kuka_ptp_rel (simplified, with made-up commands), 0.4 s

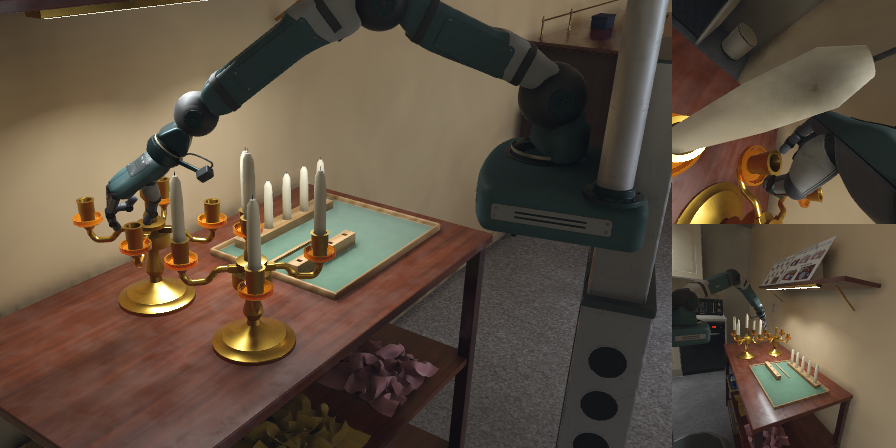R joints -24 57 71 10 -31, 731 297 985, 26 -23 -94, 66 75 0, 23, tips 15 20 124, 15 74 125, 6 43 74. Torso joints 735. Base. Camera -34 1277 1503, 33 -86 -40, -93 -36 2

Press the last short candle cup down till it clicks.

PTP_REL {A1 0.24, A2 -2.48, A3 -1.54, A4 5.33, A5 4.79}
GRIP(14.8)
SET_thumb({thumb_x -0.1, thumb_y 6.3, thumb_z 0.0})
SET_index({index_x 0.1, index_y -6.0, index_z 0.1})
